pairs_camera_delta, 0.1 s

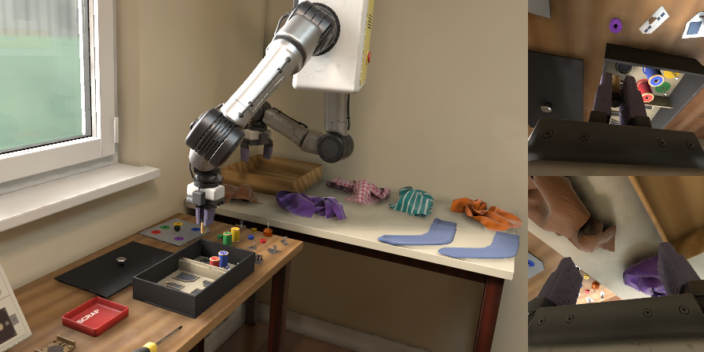R -30 -72 1953, -7 96 26, 79 -11 60, 94. L -168 125 1488, -6 96 26, 89 16 -42, 13. Base. Camera 638, 6 -96 -26

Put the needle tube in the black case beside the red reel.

R: position x=+0 y=+0 z=+0 rotation rx=+0.1 ry=+0.0 rz=+0.0 | L: position x=-7 y=+25 z=-43 rotation rx=+0.0 ry=+0.0 rz=+0.0 grip=-13 | base forward=+0 left=+0 turn_left=+0.0
